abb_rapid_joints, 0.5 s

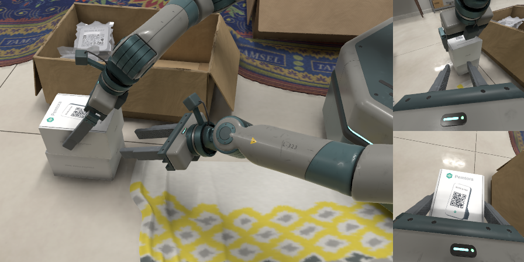R joints 48 50 -51 85 28 -80 73, 733 -542 138, 43 -43 -79, -70 -71 0, 122. L joints 68 -12 -100 59 26 -17 52, 669 -390 155, 42 -79 -44, -89 -47 -1, 54. Torso joints 16. Camera 938 166 797, -44 -55 -71, -78 62 0
T_ROB_R: MoveAbsJ [48.2,49.9,-51.3,85.2,28.1,-79.8,73.5], vmax, fine, tool0;
T_ROB_R: g_MoveTo 122.1;
T_ROB_L: MoveAbsJ [67.9,-12.0,-100.5,59.5,25.8,-16.6,52.2], vmax, fine, tool0;
T_ROB_L: g_MoveTo 54.0;
Set_torso [16.5];

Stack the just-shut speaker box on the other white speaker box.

T_ROB_R: MoveAbsJ [48.8,50.4,-52.1,83.7,28.5,-77.9,73.1], vmax, fine, tool0;
T_ROB_R: g_MoveTo 120.2;
T_ROB_L: MoveAbsJ [67.9,-3.0,-96.5,76.3,21.9,-24.9,53.3], vmax, fine, tool0;
